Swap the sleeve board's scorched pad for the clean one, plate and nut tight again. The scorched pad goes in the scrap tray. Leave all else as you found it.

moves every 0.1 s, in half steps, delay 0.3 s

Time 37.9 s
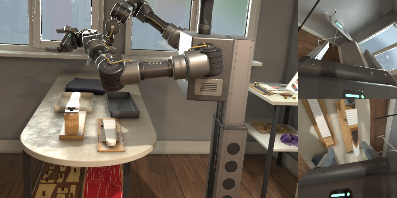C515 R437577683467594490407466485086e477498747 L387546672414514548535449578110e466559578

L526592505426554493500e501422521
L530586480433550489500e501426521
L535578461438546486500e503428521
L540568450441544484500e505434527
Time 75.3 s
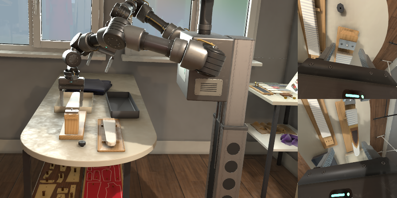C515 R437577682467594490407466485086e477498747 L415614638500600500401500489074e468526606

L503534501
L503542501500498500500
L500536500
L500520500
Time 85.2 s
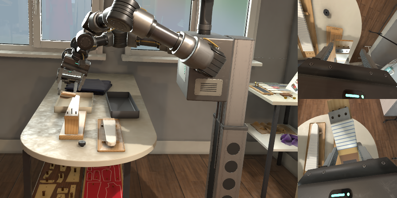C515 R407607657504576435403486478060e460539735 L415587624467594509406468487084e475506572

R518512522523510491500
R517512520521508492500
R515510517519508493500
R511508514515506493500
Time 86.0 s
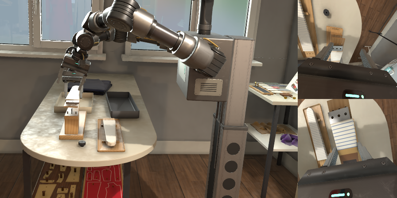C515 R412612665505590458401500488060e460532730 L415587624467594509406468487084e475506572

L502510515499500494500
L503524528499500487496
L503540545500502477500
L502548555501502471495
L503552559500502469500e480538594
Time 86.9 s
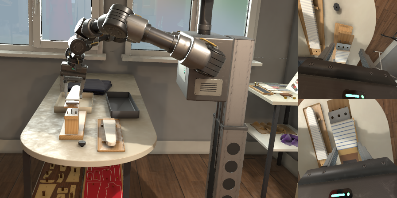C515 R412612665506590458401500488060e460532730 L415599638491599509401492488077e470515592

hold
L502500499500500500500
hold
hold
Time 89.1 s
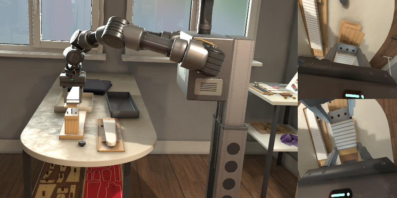C515 R412612665506590458401500488060e460532730 L416610643499600509401500488057e468524601

R524474537503500501500 L497416422500498539500e531428381
R541476569 L499430428501500532500e533440400
R556484597500498500500 L503448447499500522500
R566494617 L502474473499500510500
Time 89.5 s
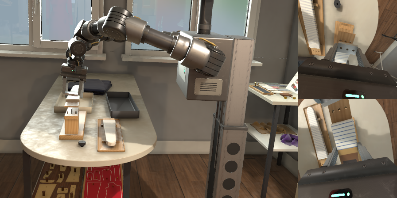C515 R413610667505590458401500488060e461530735 L415595634480598509403481487057e472510581

R569498622499498498500
R569498619
R570500617502498499500 L499500498
R570498617502496499500
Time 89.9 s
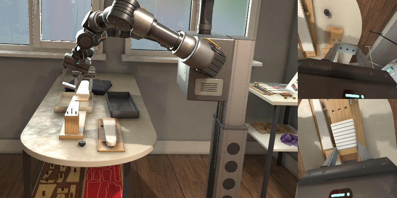C515 R424607686505591458401499487060e469527759 L415586625467594509406468487057e475505572

R571500618
R569500619
R570500621
R569500619499498498500
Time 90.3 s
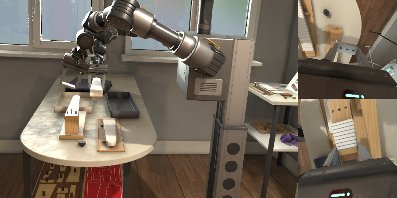C515 R438607709506591458401500486060e483527780 L415586624467594509406468487057e475505572

R571500618
R570502617502496499500
R569512615
R561540606
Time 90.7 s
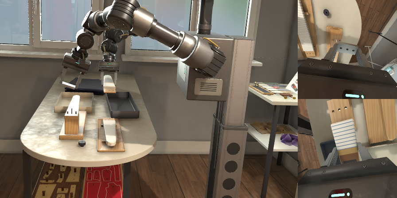C515 R450607730506591458401500485060e497529793 L415586625467594509406468487057e475505572

R552574590
R535600563501498497500
R520606537502498499500
R509590518
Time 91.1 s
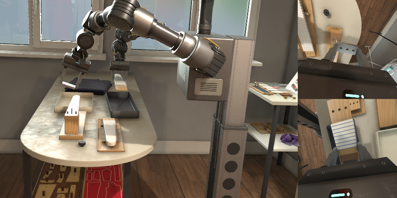C515 R464612755507591458401500484060e518537806 L415586625467594509406468487057e475505572

R504566507
R503534501
hold
hold
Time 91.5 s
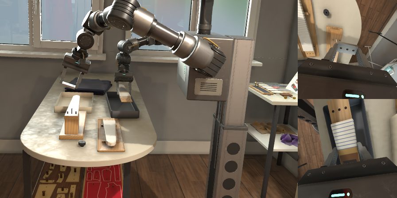C515 R468631762508591458402501482060e517543806 L415586625467594509406468487057e475505572

hold
hold
hold
R499528498
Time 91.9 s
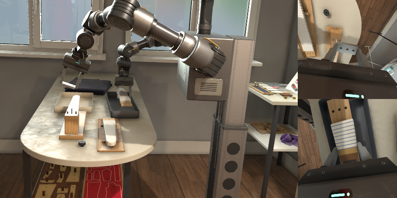C515 R468634762507591459402500483060e517543806 L415586625467594509406468487057e475505572

R499554498500498500500
R500566500
R500558500
R500542500
R502528499501500502516
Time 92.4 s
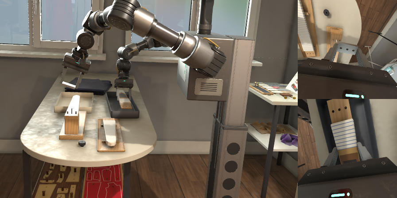C515 R468641761508591458402501482060e514546805 L415586625467594509406468487057e475505572

R503512501
R500504500
hold
R500500500
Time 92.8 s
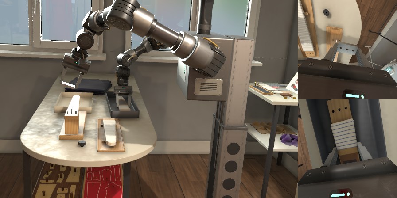C515 R468649761508591459402500482071e512549804 L415586625467594509406468487057e475505572

hold
hold
R500478500
R500454500
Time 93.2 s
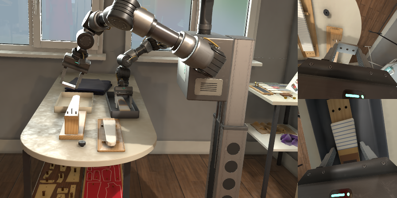C515 R468649761508591459402500482076e512549804 L415586625467594509406468487057e475505572

R499430498500502500500
R500424493502508496500
R497434467511534487500
R493456439521560476503e472476489
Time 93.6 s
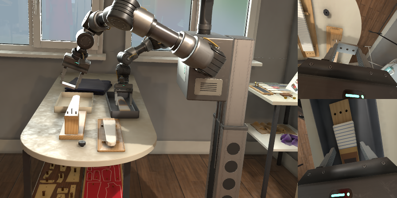C515 R468642761507591459402500482076e515546805 L415586625467594509406468487057e475505572

R491476415526578473500e446480472
R488490407527584475504e429482463
R488500402526588477500e415486451
R488502402524588481500
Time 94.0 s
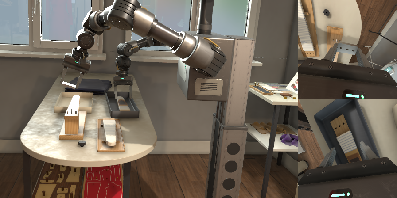C515 R467632751506594467402512517079e511542803 L415586625467594508406468487057e475505572

R491504403524590486500
R491504403525590487503
R491502403525592492500
R489502404523592496500e402488384
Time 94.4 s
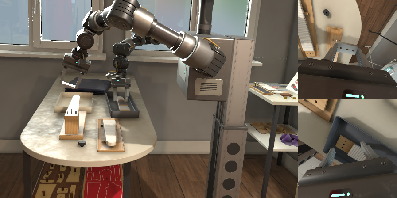C515 R465632732504598482432516571080e493540792 L415586625467594509406468487057e475505572

R489502404522592498500
R489500404522592501503
R491500403522590505500e429480347
R491502403521590508500e442474341
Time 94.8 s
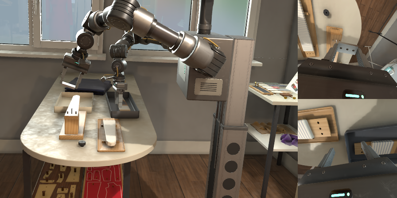C515 R463633713501600497488503599083e473538769 L415586625467594509406468487057e475504572

R489500404522590513500e457468328
R491500403521592515500e472472333
R491500403521590520500e487476328
R492500405518590522500e504478332
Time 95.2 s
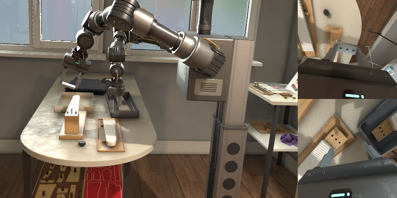C515 R461633696499600510541491591086e463535746 L415586625467594509406468487057e475505572

R490500410517584525500e515486346
R490500417515576526500e522502366
R494500431511556519500
R496500446507536515500e518510426
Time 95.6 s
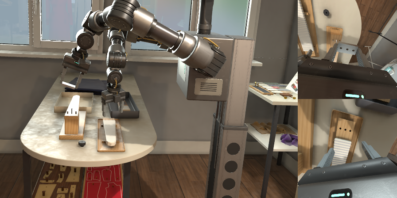C515 R458633675496596527590492542086e461530704 L415586624467594509406468487057e475505572

R497500472502518508500e514498457
R498500489e506498482
hold
hold
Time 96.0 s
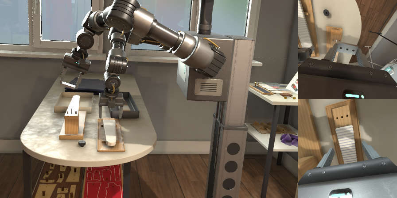C515 R457633664495594534599500514086e465531688 L415586624467594509406468487057e475505572

hold
R499520505500498500497
R497538511500498500496
R498550515
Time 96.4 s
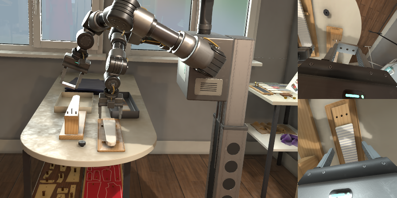C515 R457633664495594534599500513086e465531688 L415586625467594509406468487057e475505572

R497548518
R498542515
R498532513
R501518506
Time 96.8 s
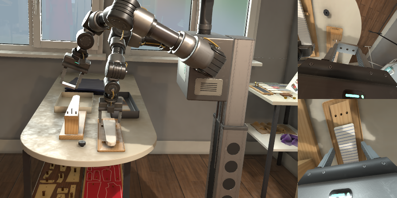C515 R457642666495594534599500514082e463538689 L415586624467594509406468487057e475505572

hold
R500500500
R500500500500500500468
hold
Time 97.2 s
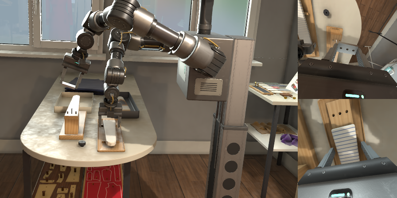C515 R457646668495594534599500514082e463541690 L415586624467594509406468487057e475505572

hold
hold
hold
hold
R501488502
